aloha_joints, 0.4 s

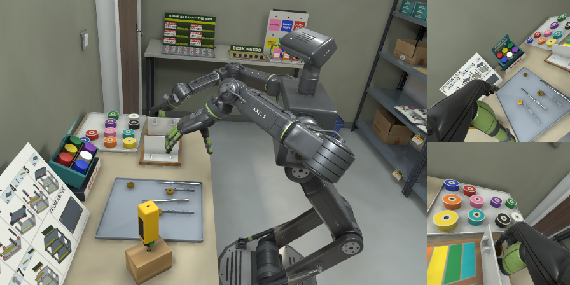R joints 86 44 -97 89 52 -59 88, 620 -218 889, 10 23 -97, 91 -42 -1, 12, tips 12 28 124, 16 66 126, 7 45 63, -10 43 55, -22 42 51. L joints -1 110 28 123 98 -72 42, 393 326 1130, 0 0 -100, -100 0 0, 96, tips 15 12 123, 21 -106 124, 4 -106 125, -13 -107 122, -28 -104 102. Torso joints 387. Base. Camera 303 1178 1652, 2 -87 -50, -99 -8 9
[-0.016, 1.919, 0.497, 2.139, 1.704, -1.264, 0.742, 1.00, 0.015, 0.012, 0.123, 0.021, -0.106, 0.124, 0.004, -0.106, 0.125, -0.013, -0.107, 0.122, -0.028, -0.104, 0.102, 1.503, 0.763, -1.693, 1.549, 0.914, -1.032, 1.540, 0.13, 0.012, 0.028, 0.124, 0.016, 0.066, 0.126, 0.007, 0.045, 0.063, -0.010, 0.043, 0.055, -0.022, 0.042, 0.051, 0.387, 0.000, 0.000, 0.000]

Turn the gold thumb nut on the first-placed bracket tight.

[-0.015, 1.918, 0.497, 2.139, 1.704, -1.265, 0.742, 1.00, 0.015, 0.012, 0.123, 0.021, -0.106, 0.124, 0.004, -0.106, 0.125, -0.013, -0.107, 0.122, -0.028, -0.104, 0.102, 1.503, 0.762, -1.693, 1.550, 0.912, -1.035, 1.544, 0.23, 0.015, 0.020, 0.124, 0.016, 0.072, 0.126, 0.007, 0.044, 0.068, -0.010, 0.041, 0.061, -0.022, 0.040, 0.055, 0.387, 0.000, 0.000, 0.000]
